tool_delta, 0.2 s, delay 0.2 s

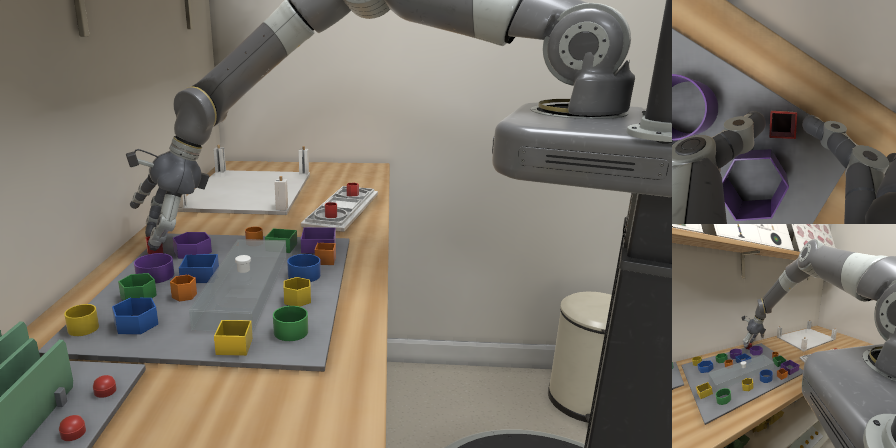R -380 418 1090, -41 91 -12, -40 -6 91, 40, tips 0 -32 176, 30 124 157, 0 31 178, -30 124 157. Camera 472, 0 35 94, 100 1 0

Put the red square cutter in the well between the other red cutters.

R497500507500500500501t500501500i500500500m500500500r500500500
